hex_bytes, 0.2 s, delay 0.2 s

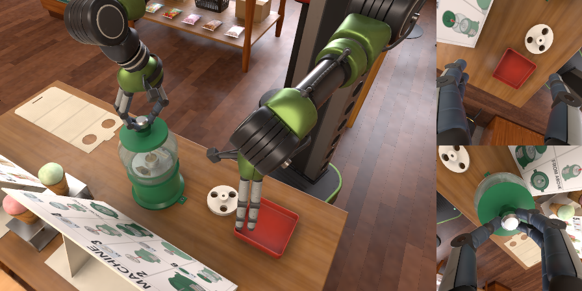R -167 459 484, -14 99 -9, -84 -17 -52, 18, tips 0 -18 144, 12 17 146, -12 16 145. L 60 536 348, -5 100 -4, 8 4 100, 126, tips 0 75 145, 12 -74 147, -12 -74 147. Base. Camera 1502, 0 75 67, 100 0 0

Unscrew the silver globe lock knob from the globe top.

7EB80C8027EB8EF29AF92800800800800800800800800800800800800800800800000800800800800800800800800800800800800
